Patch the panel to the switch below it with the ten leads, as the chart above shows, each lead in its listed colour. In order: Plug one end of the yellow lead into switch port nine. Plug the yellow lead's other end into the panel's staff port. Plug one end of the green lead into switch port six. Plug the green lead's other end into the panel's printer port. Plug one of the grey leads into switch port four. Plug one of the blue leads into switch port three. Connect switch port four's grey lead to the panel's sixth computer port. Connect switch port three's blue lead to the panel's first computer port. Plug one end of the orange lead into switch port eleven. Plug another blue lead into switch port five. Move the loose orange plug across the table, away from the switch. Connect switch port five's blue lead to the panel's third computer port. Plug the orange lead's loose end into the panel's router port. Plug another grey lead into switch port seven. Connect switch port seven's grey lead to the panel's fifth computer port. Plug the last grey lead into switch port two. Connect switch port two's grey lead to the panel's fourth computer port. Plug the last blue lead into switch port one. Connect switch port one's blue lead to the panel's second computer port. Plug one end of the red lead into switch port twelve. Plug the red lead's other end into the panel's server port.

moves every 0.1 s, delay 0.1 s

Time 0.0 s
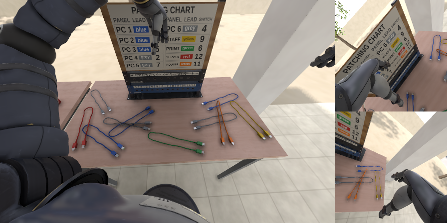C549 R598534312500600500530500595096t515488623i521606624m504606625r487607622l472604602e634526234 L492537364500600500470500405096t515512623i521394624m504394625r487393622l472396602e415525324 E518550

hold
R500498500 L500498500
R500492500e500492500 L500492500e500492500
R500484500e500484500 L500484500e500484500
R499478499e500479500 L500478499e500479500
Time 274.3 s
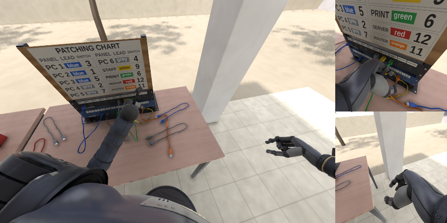C549 R611615301442577528543500590016t515525624i515569626m506543574r490540566l478539560e608610195 L457619365535576555584501446018t515476624i515431626m506456574r490459566l479461559e423627269 E518550

L497491499499519500500
L498491498500519500500
L498491498500518500500
L498491499500518499500
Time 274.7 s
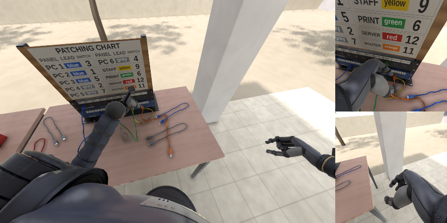C549 R611615301442577528543500590016t515525624i515569626m506543574r490540566l478539560e608610195 L456616364548577542566500425018t515476624i515431626m506456574r490459566l479461560e411621267 E518550

L497491499500518499500
L497492499500518500500e472479501
L498492499500518500500
L498491499500518500500
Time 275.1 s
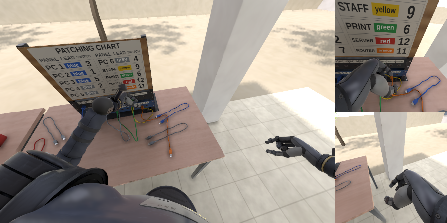C549 R611615301442577528543500590016t515525624i515569626m506543574r490540566l478539560e608610195 L456612363558577527543500410018t515476624i515431626m506456574r490459566l479461560e399614267 E518550

L498491498500518500500
L498492497499518500500
L498493497499519500500
L497493497500519500500
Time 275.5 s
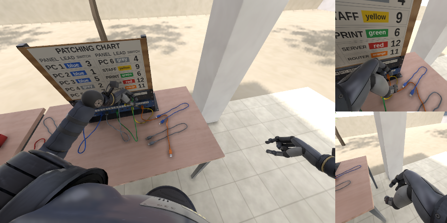C549 R611615301442577528543500590016t515525624i515569626m506543574r490540566l478539560e608610195 L455608361563577510516500401018t515476624i515431626m506456574r490459566l479461560e390605269 E518550

L498494495500518499500
L497498491500516499500
L495504486500514500500
L494513482500510500500
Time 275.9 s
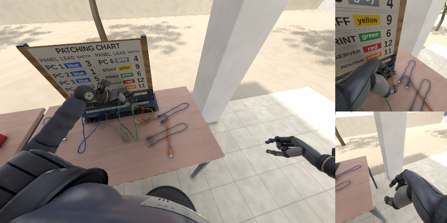C549 R611615301442577528543500590016t515525624i515569626m506543574r490540566l478539560e608610195 L454607357564577494490500400018t515476624i515431626m506456574r490459566l479461560e384598270 E518550

L493523481500505500500
L495522485
L498511492
hold
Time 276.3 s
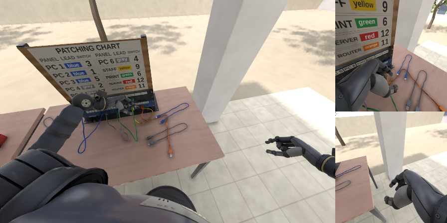C549 R611615301442577528543500590016t515525624i515569626m506543574r490540566l478539560e608610195 L452615351563577489484500401018t515476624i515431626m506456574r490459566l479461560e385601262 E518550

hold
hold
hold
B500500502
B500500507
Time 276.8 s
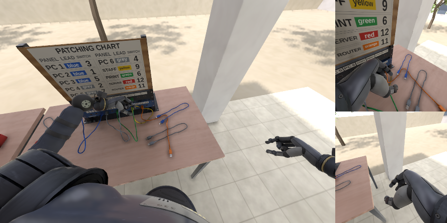C549 R611615301442577528543500590016t515525624i515569626m506543574r490540566l478539560e608610195 L452615350563577489484500401018t515476624i515431626m506456574r490459566l479461560e385601261 E518550

B500500515
B500500523
L498500500 B500500530
B500500537
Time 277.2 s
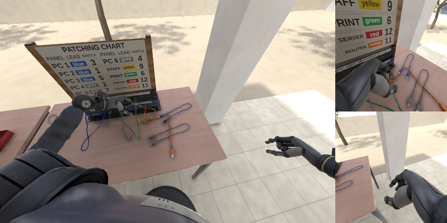C549 R611615301442577528543500590016t515525624i515569626m506543574r490540566l478539560e607610195 L451615350563577489484500401018t515476624i515431626m506456574r490459566l479461560e385601261 E518550

R499500501 B500500544
B500500550
B500500556
L499500500 B500500561
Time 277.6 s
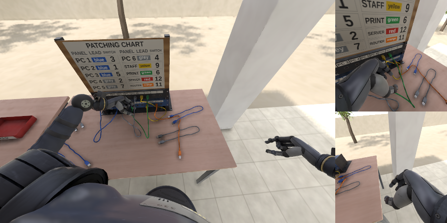C549 R611615302442577528543500590016t515525624i515569626m506543574r490540566l478539560e608610195 L451615350563577489484500401018t515476624i515431626m506456574r490459566l479461560e385601261 E518550

B500500566
R499499500 B500500570
B500500574
B500500577
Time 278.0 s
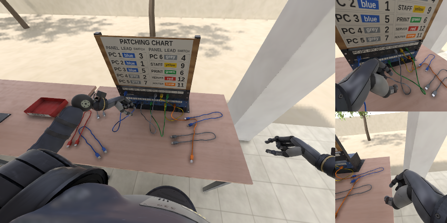C549 R611615302442577528543500590016t515525624i515569626m506543574r490540566l478539560e608610195 L451615350563577489484500401018t515476624i515431626m506456574r490459566l479461560e385601261 E518550

R500500500 B500500580
B500500582
L499500499 B500500583
B500500583
